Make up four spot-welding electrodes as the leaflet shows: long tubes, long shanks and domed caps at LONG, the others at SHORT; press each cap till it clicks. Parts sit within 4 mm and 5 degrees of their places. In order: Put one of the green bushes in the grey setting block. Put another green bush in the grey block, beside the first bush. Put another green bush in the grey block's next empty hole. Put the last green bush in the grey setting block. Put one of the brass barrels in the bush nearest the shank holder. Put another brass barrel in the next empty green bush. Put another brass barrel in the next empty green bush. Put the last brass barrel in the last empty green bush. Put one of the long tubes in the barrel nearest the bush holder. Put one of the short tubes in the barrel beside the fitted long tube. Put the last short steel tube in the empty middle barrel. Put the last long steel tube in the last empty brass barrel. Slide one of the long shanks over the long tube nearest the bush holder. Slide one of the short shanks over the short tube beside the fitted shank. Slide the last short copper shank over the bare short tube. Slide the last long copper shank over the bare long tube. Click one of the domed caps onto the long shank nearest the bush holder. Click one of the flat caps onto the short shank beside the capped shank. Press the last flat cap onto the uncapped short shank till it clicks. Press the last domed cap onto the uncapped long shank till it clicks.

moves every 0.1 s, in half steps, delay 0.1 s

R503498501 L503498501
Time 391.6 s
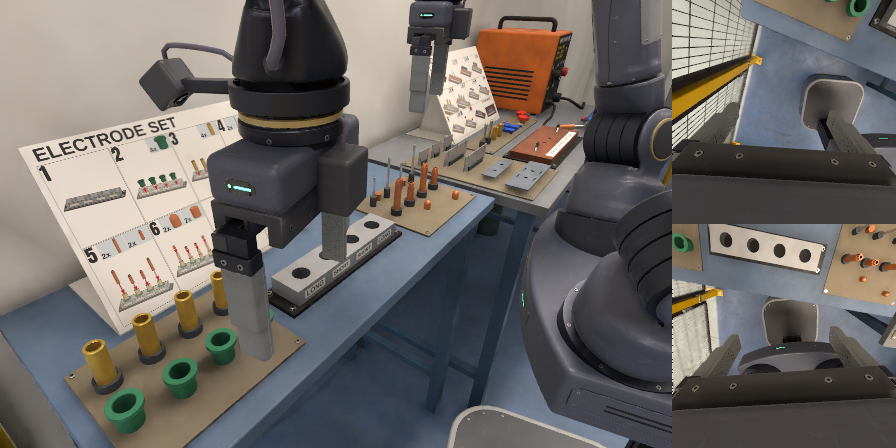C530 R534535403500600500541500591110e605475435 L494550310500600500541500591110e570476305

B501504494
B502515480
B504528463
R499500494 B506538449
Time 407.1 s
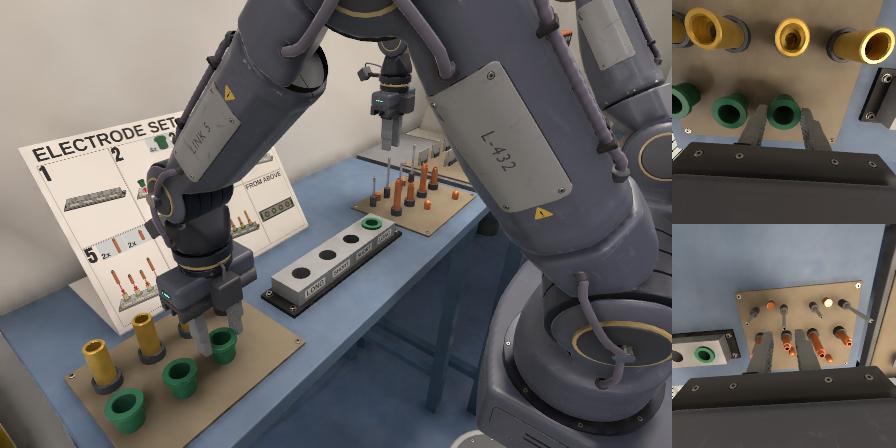C530 R531578476500600500563500578026e595489442 L461602349499600500563500578040e508490314

L511446514
L522438528
L534448544
L544460557
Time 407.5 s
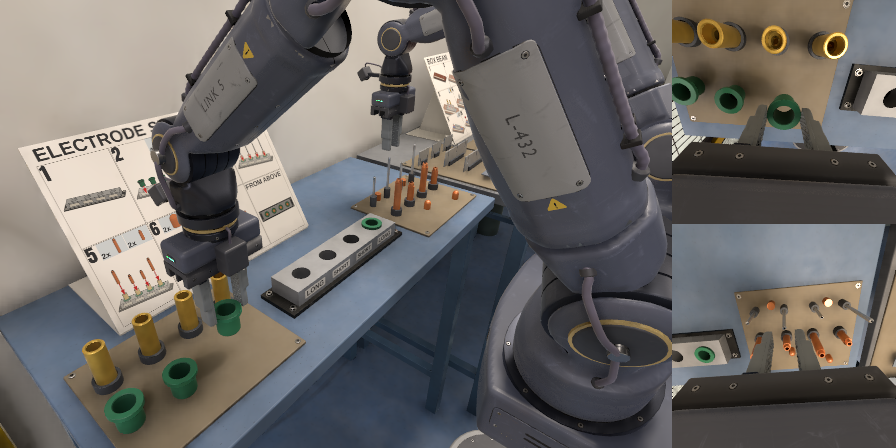C530 R531578476500600500563500578026e595489442 L464591354499600500563500578040e513487314

L551472569
L556480575
L560486580
L559490579
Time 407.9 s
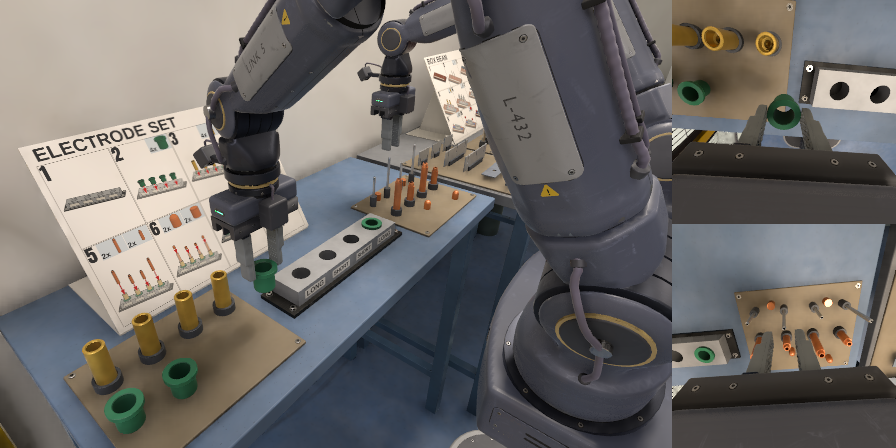C530 R531578476500600500563500578026e595489442 L476586372499600500563500578040e517483319

L560492580e494506538
L558492581
L558490581
L560492580
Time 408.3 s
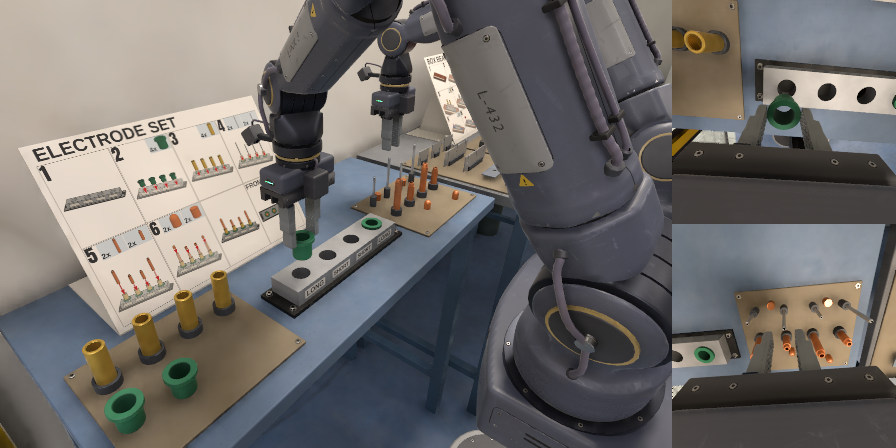C530 R531578476500600500563500578026e595489442 L489584390499600500563500578040e517484328

L560496580
L560500580
L554508577
L551520569
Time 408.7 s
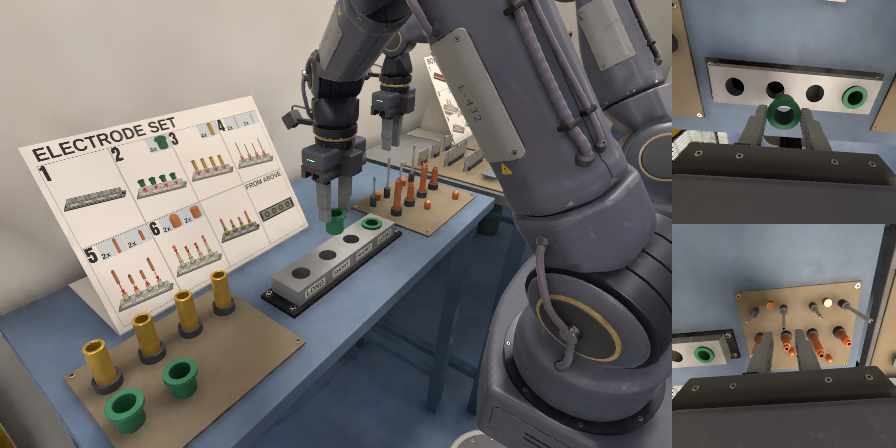C530 R531578476500600500563500578026e595489442 L502584408499600500563501578040e517486341

L536528546
L517528522
L508518507
L503504500
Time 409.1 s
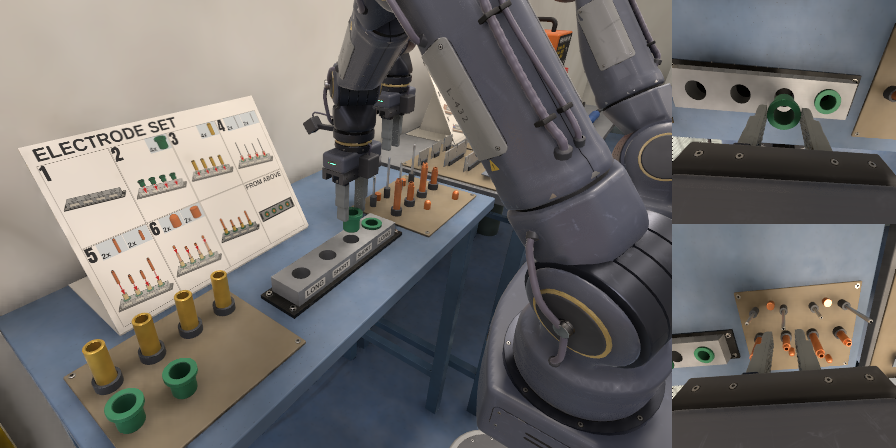C530 R531578476500600500563500578026e595489442 L507590415499600500563500578040e517489349

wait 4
L500498497
L499498496
hold
hold
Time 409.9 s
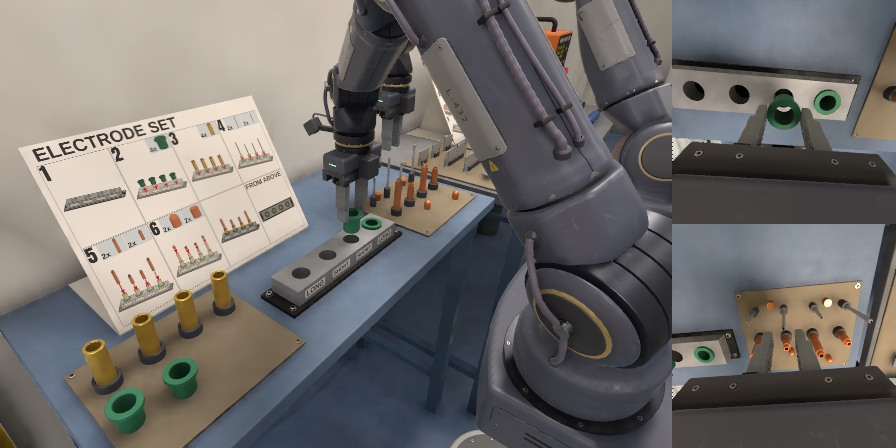C530 R531578476500600500563500578026e595489442 L507590415499600500563500578040e517489349

L502500499
hold
L502506499
L502516499
L502522499
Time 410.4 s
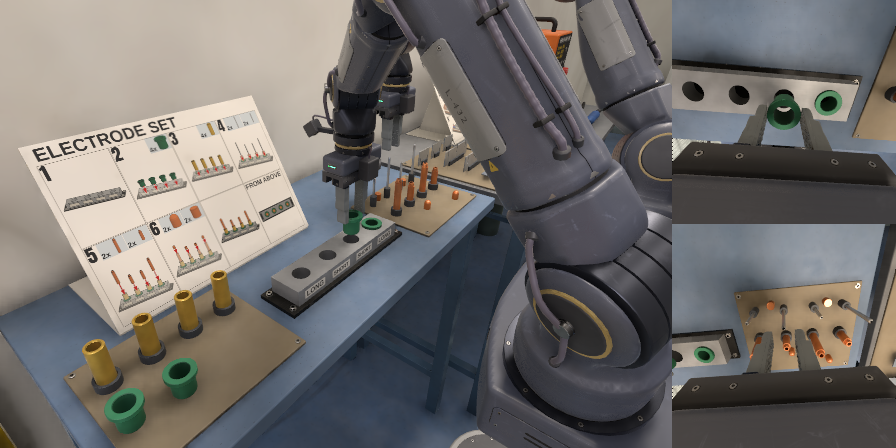C530 R531578476500600500563500578026e595489442 L507591415499600500563500578040e517489349

L502520499
L502518499
L500516497
L500518497
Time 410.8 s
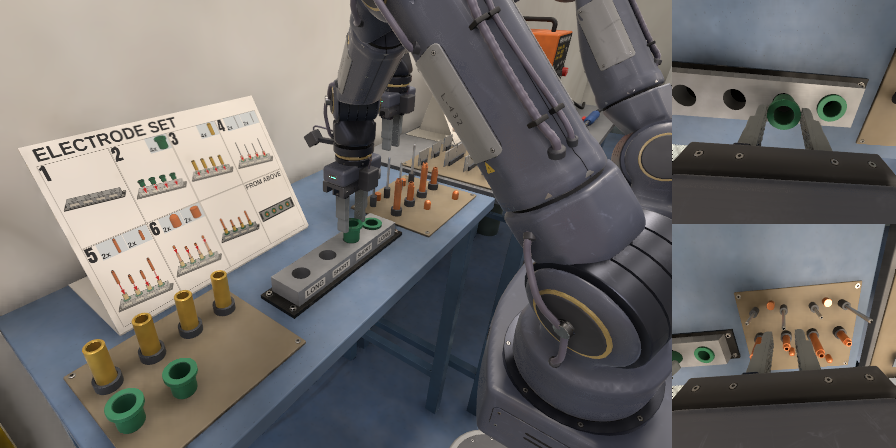C530 R531578476500600500563500578026e595489442 L507596415499600500563500578040e516491351

L502524499
L502524499
L502524499
L502516499
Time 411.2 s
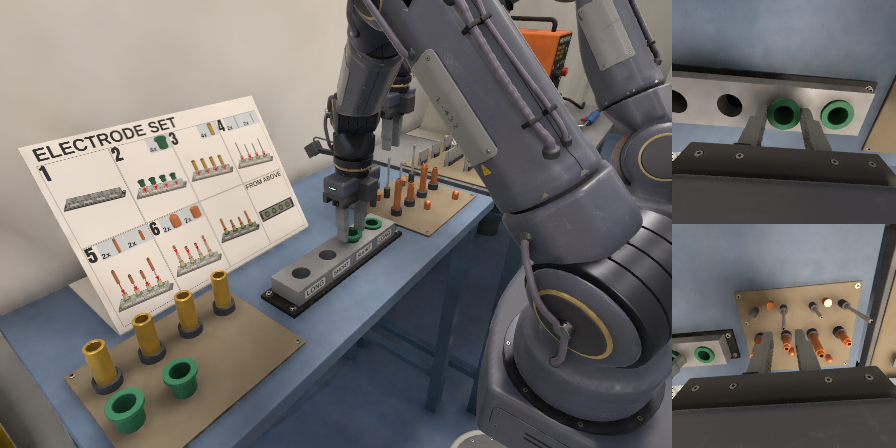C530 R531578476500600500563500578026e595489442 L507602415499600500563500578040e515493354

L502506499
hold
hold
L502500499500500500515
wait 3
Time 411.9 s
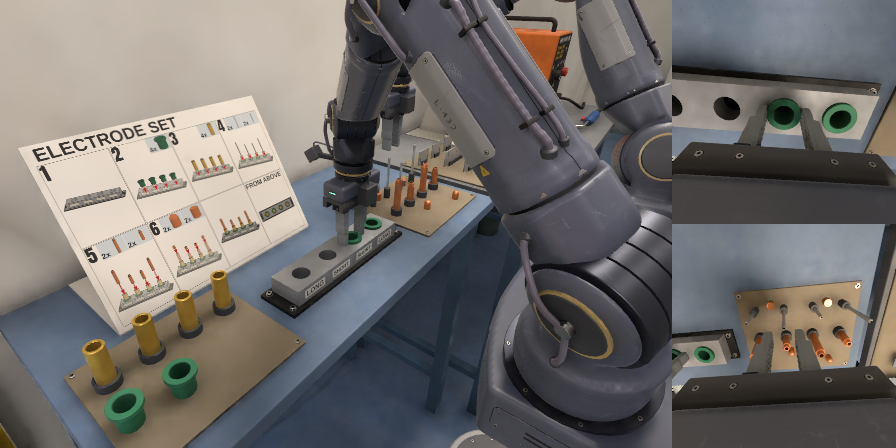C530 R531578476500600500563500578026e595489442 L507603415499600500563500578040e515494355

hold
hold
L500490497
L500472497
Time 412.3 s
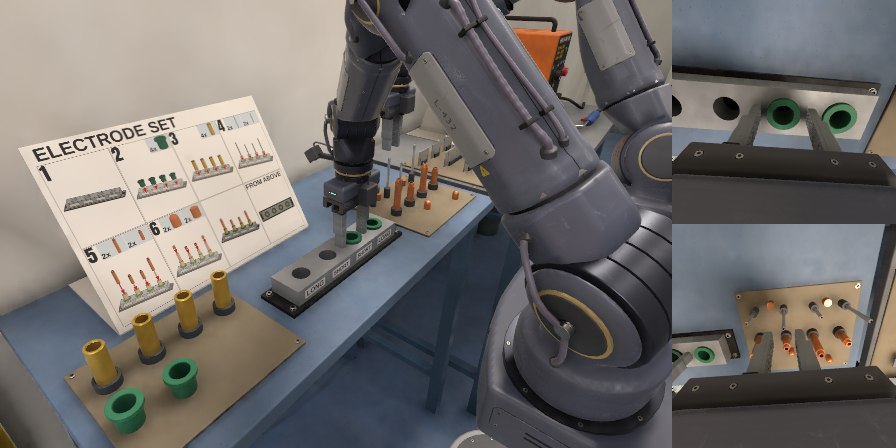C530 R531578476500600500563500578026e595489442 L507602415500600500563500578055e515494354

L494452489
L483438475
L470444455
L461462439
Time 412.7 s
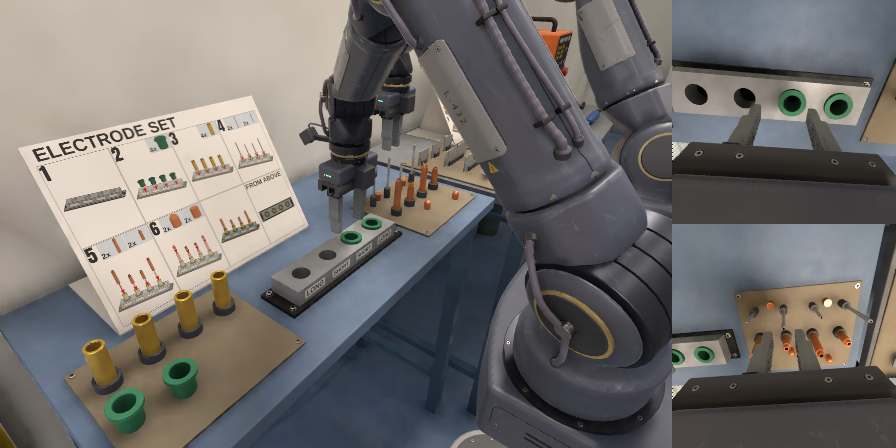C530 R531578476500600500563500578026e595489442 L504592411499600501563500578055e516490348

L451476427
L446486421e488492439
L442492416
L440496413
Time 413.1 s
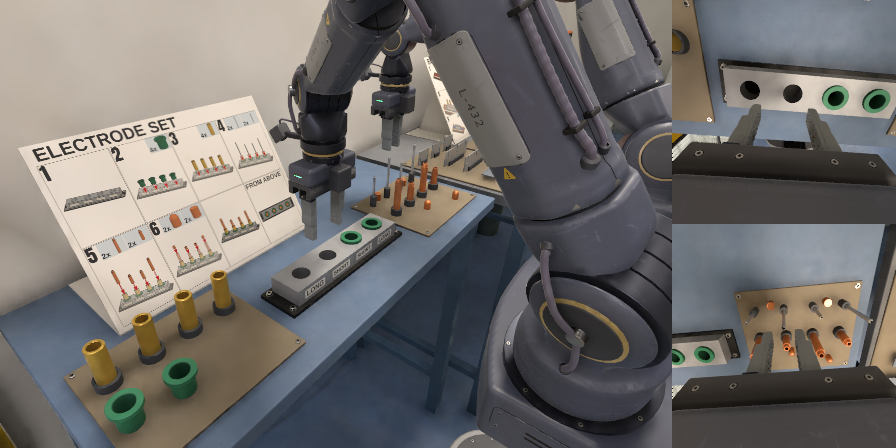C530 R531578476500600500563500578026e595489442 L493587395500600500563500578055e516486335

L441498414
L441500411
L440500410
L440498413
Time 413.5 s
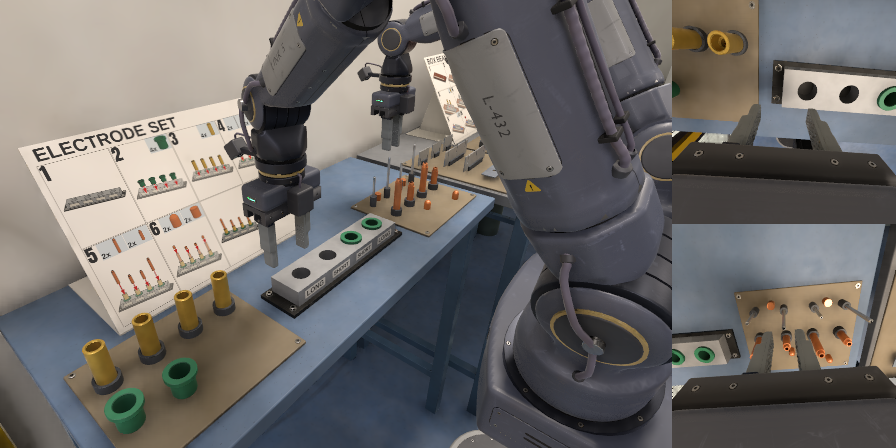C530 R531578476500600500563500578026e595489442 L479587376500600501563500578055e515484322

L440498413
L440498413
L440502413
L441504414
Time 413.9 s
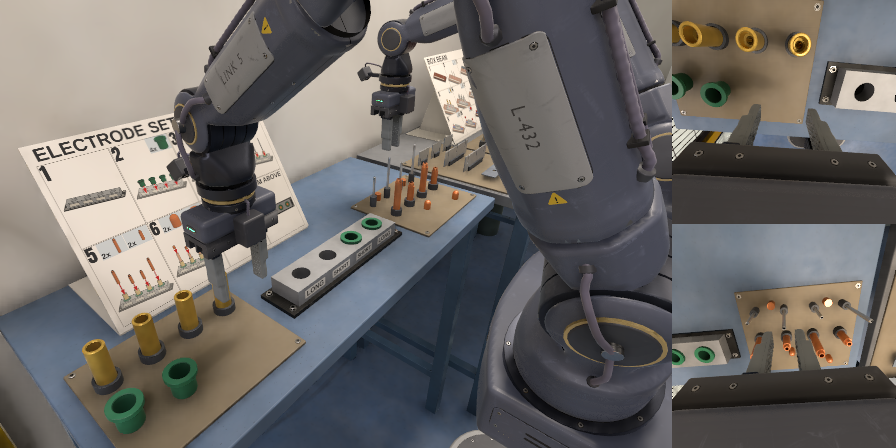C530 R531578476500600500563500578026e595489442 L466587357500600501563500578055e515485314

L444514415
L449526421
L459532438
L477536464
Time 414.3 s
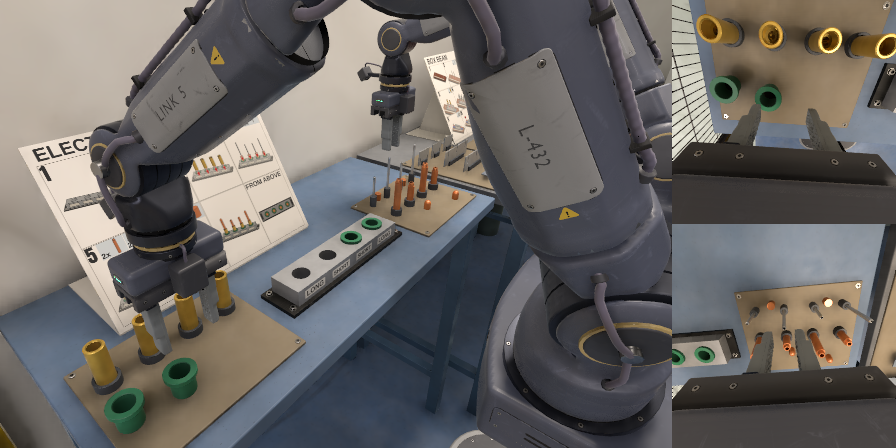C530 R531578476500600500563500578026e595489442 L453593338500600501563500578055e510489309

L491528485
L499512496
hold
hold
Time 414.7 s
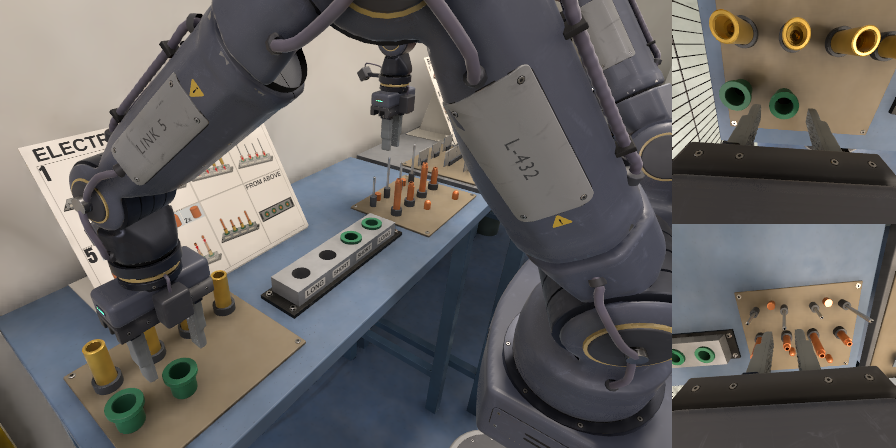C530 R531578476500600500563500578026e595489442 L451597336500600500563500578055e508491309

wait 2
L502496503
hold
L503498500
hold
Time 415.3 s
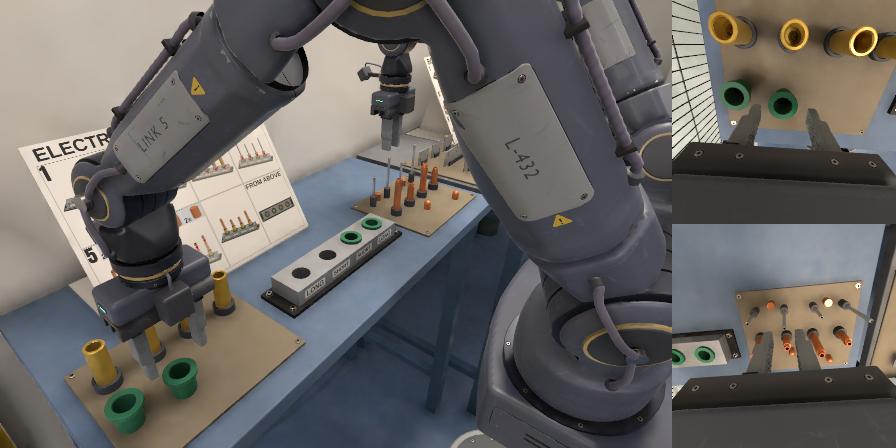C530 R531578476500600500563500578026e595489442 L451596336499600500563500578055e508490309

hold
L502512499
L502524499
L503530498
L502526499
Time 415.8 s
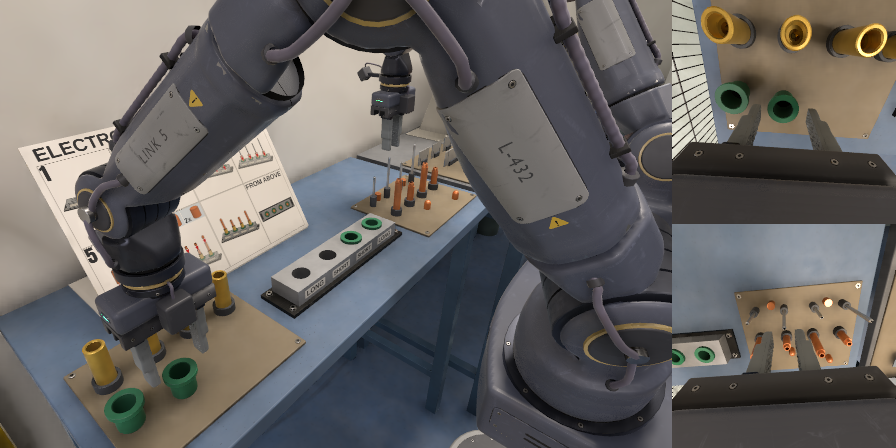C530 R531578476500600500563500578026e595489442 L451600336500600500563500578055e507492309

L502514499
L502504499
hold
L502498499500500500472
hold
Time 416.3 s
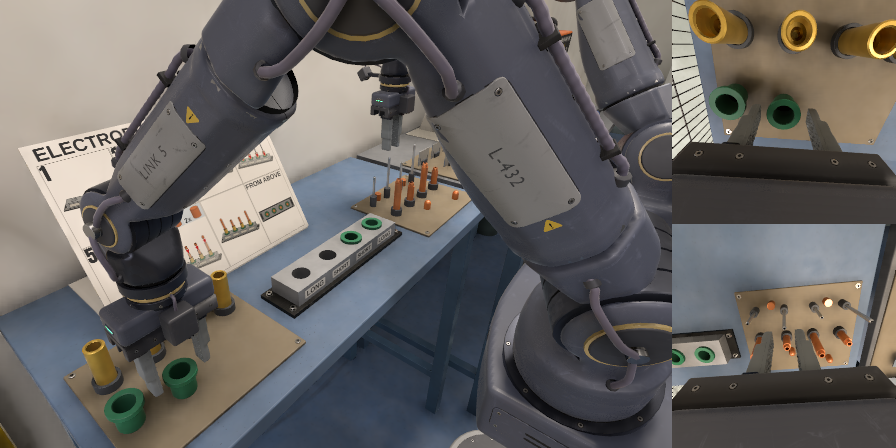C530 R531578476500600500563500578026e595489442 L451603336500600500563500578055e505493310

L503498500
hold
hold
hold
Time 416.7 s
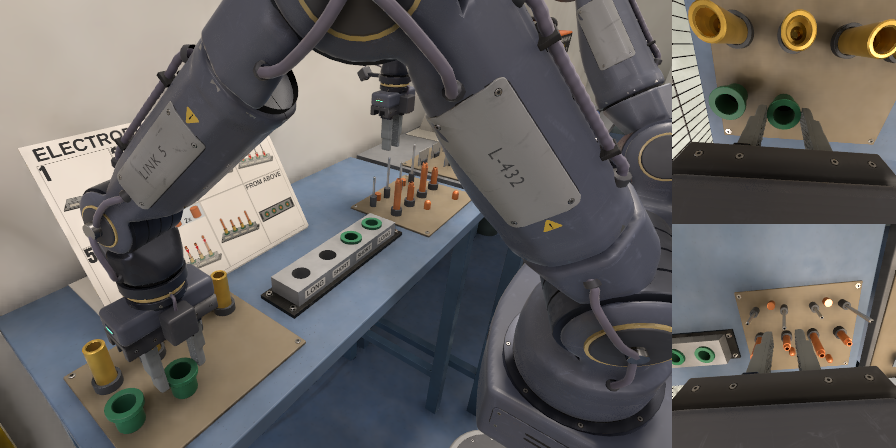C530 R531578476500600500563500578026e595489442 L451603336500600500563500578040e505493310

L502496499
L502482499
L504464502
L512446516
L522438528
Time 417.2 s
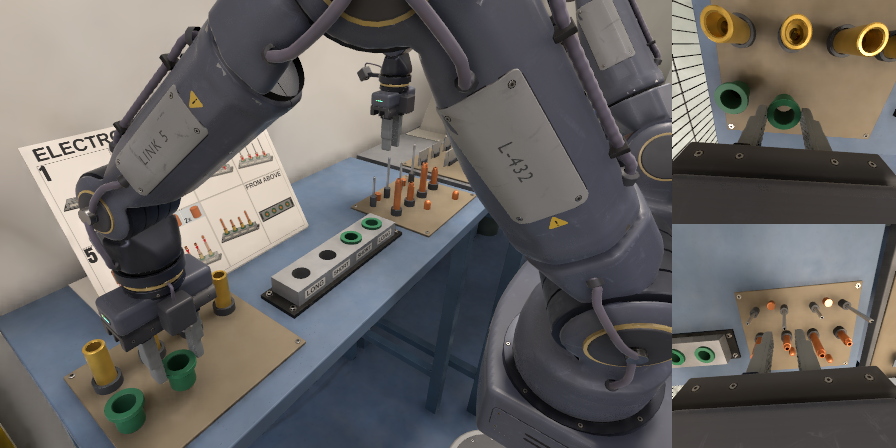C530 R531578476500600500563500578026e595489442 L452596337499600500563500578040e509490309

L533446545
L541462559
L548474569
L553480575
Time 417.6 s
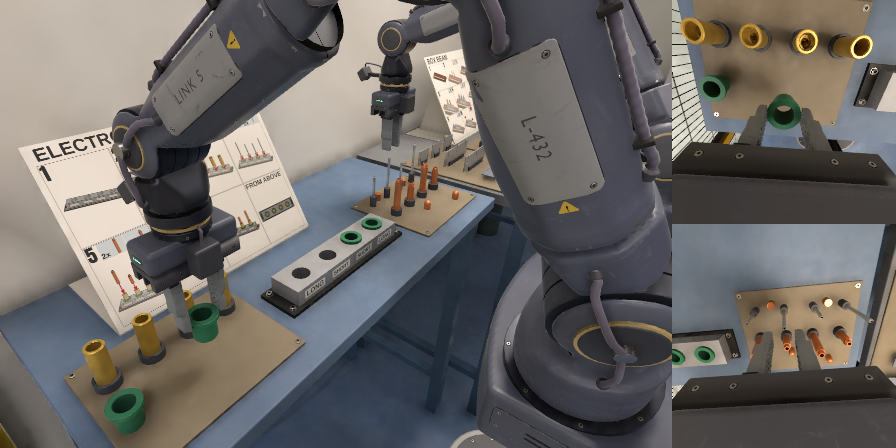C530 R531578476500600500563500578026e595489442 L459588347499600500563500578040e514486311

L558484581
L557490580
L557492580e497500525
L558492581
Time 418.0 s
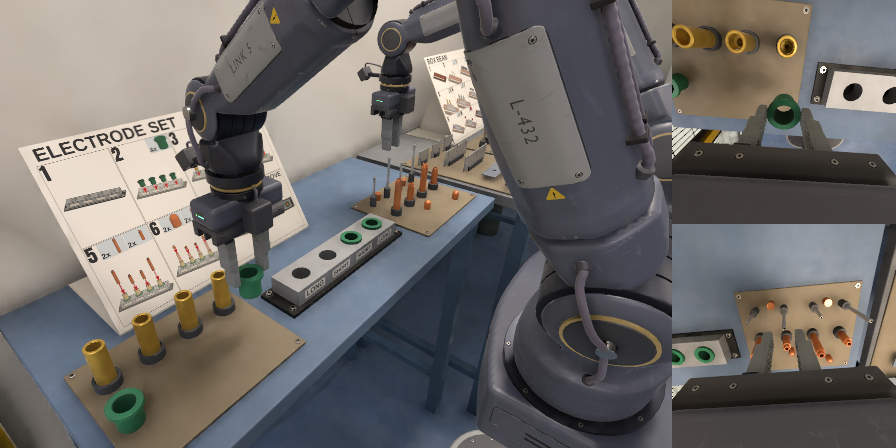C530 R531578476500600500563500578026e595489442 L472585367499600500563500578040e516484317

L557492580
L559492583
L557494580
L557498583
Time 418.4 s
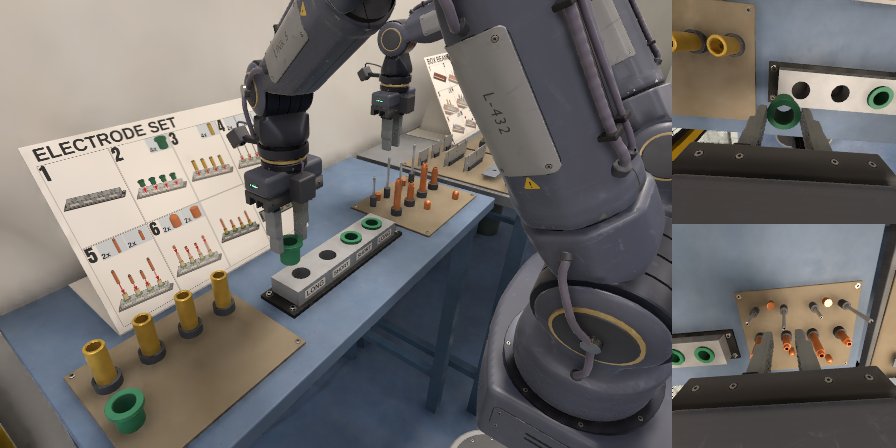C530 R531578476500600500563500578026e595489442 L483584383499600500563500578040e516484323

L554510579
L551520572
L535526549
L518528524
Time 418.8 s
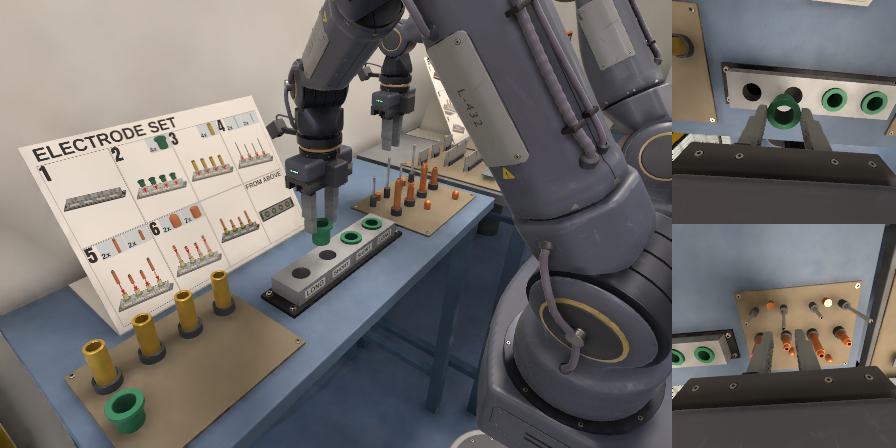C530 R531578476500600500563500578026e595489442 L494587400499600500563500578040e515486335

L508518507
hold
hold
hold
hold
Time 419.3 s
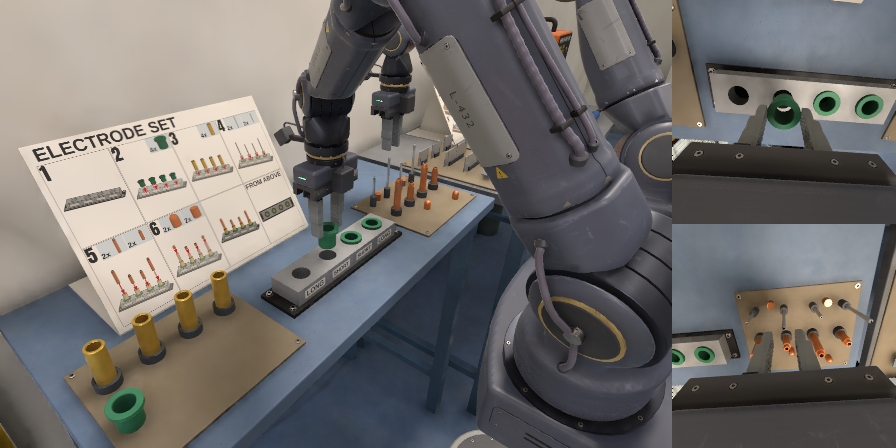C530 R531578476500600500563500578026e595489442 L496590402500600500563500578040e514487339

L500500497
L501500494
hold
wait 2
L502510499
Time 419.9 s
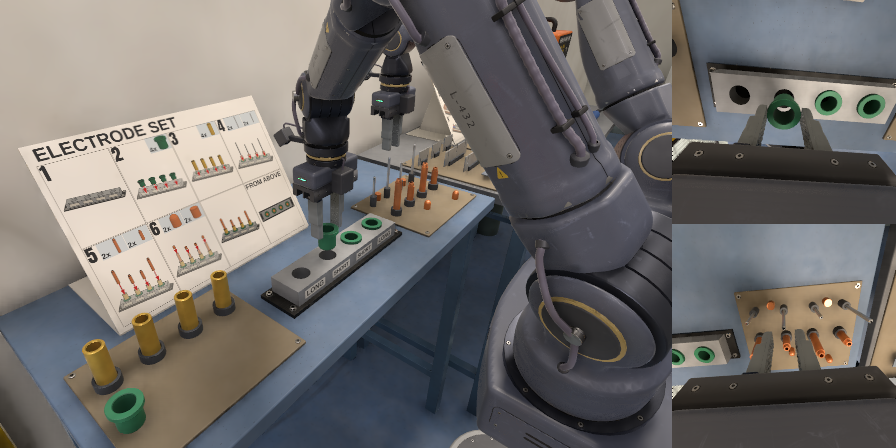C530 R531578476500600500563500578026e595489442 L496590401500600500563500578040e514487339

L502522496
L502522496
L500516497
L502516499
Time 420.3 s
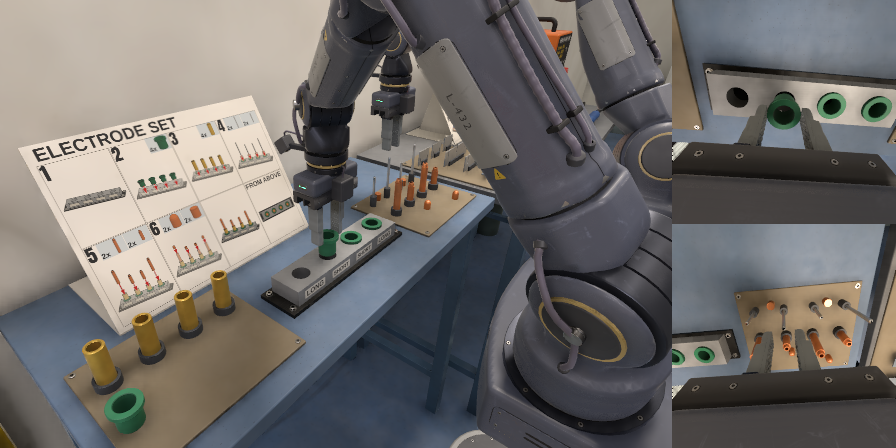C530 R531578476500600500563500578026e595489442 L496594401500600500563500578040e513489340

L502518499
L502524499
L502536499
L501542494
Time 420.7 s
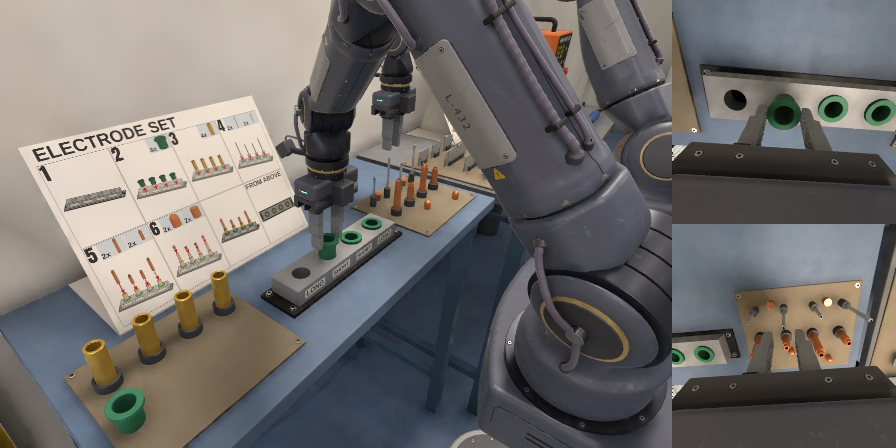C530 R532578476500600500563500578026e595489442 L496596402499600501563500577041e513490342

L497540490
L493530485
hold
hold
